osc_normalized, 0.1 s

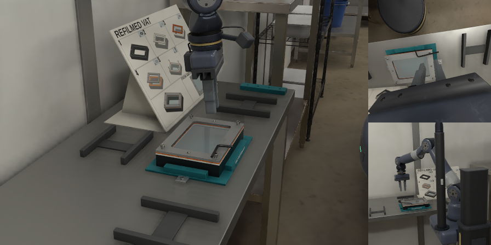R 483 300 1030, -11 -1 -99, -15 99 1, 23. Base. Camera 220 1150 1382, 33 -85 -40, -94 -35 -1

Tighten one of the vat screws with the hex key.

[-0.052, -0.010, -0.011, 0.017, 0.067, -0.276, 0.63, 0.000, 0.000, 0.000]
